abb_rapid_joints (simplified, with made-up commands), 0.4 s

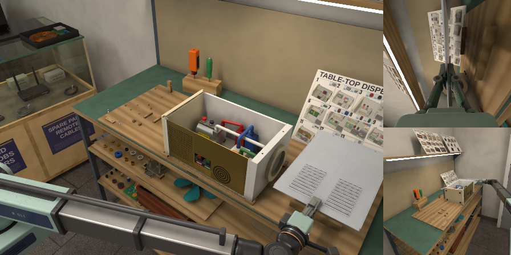R joints 68 91 213 213 88 -67 2, 616 -819 129, 100 0 -2, -2 0 -100, 2. Torso joints 486. Base. Camera -33 -926 829, 61 52 -60, 63 -77 -2
MoveAbsJ [67.5,91.2,212.6,212.7,88.2,-67.3,1.6], v10, fine, tool0;
g_MoveTo 2.1;
Set_torso [486.3];
Set_base [0.0,0.0,0.0];

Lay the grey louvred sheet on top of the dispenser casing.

MoveAbsJ [66.3,98.5,202.4,202.5,86.5,-63.9,9.0], v300, fine, tool0;
g_MoveTo 0.0;
Set_base [0.1,0.0,0.0];
